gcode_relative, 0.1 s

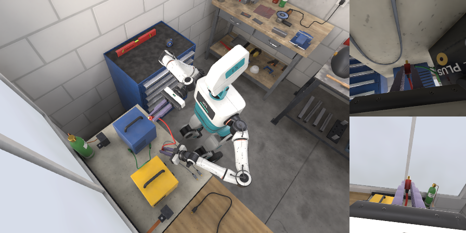R 538 41 485, 95 25 -20, 25 -97 -1, 19. L 510 78 46, 46 -70 -55, 86 50 10, 19. Base. Camera 695 472 1314, -27 -41 -87, -87 49 4

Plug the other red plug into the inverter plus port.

T1 G91 G1 X-10.6 Y-22.0 Z-13.8 A-0.7 B3.0 C-0.6 S0.0
T2 G91 G1 X-5.8 Y4.1 Z9.0 A4.0 B-1.1 C-3.9 S0.4
